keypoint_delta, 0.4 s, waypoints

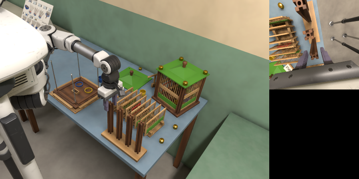R -66 683 722, 0 100 0, -63 0 -78, 42. Base. Camera 889, 4 63 78, 100 -7 0

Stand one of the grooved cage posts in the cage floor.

R500508500475500469525500531 B500500500
